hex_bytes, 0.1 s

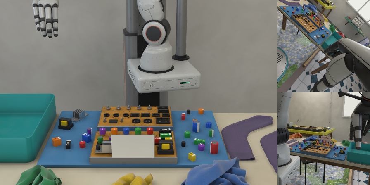R -391 417 1831, 0 100 0, 19 0 -98, 136, tips 21 -16 175, 30 148 177, 6 149 178, -18 150 173, -40 147 146. Base. Camera 684, 0 37 93, 100 1 0

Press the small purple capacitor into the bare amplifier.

800800800800800800000800800800800800800800800800800800800800800800800800800
